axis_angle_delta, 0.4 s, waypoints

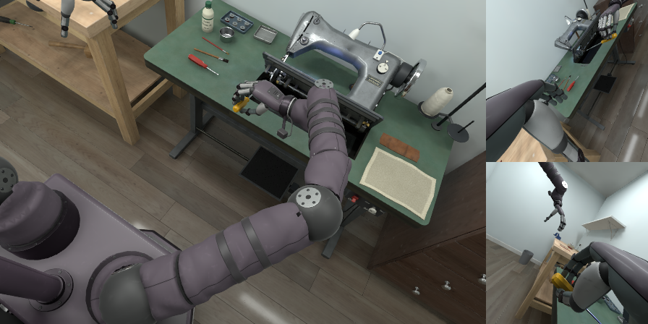R 640 -69 912, -6 61 -79, 9 79 61, 16, tips 14 25 139, 20 57 140, 3 56 141, -13 53 136, -27 53 121. L 519 378 1024, 0 0 -100, -88 48 0, 114, tips 15 25 137, 21 -109 140, 4 -110 141, -13 -110 136, -28 -109 119. Camera 80 -315 1646, 47 16 -87, 53 -84 14

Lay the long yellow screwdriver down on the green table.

right position: 3.4 -2.7 -2.5; rotation: 0.91 0.13 -0.39 17.5; gripper: 0.1; thumb: 0.0 3.1 -1.2; index: -0.1 -1.8 -0.8; middle: 0.1 -1.3 -0.7; ring: 0.1 -0.4 -0.1; little: 0.0 0.0 0.0
left position: 0.0 0.0 0.0; thumb: 0.0 0.0 0.1; index: 0.0 0.0 0.0; middle: 0.0 0.0 0.0; ring: 0.0 0.0 0.0; little: 0.0 -0.2 -0.1
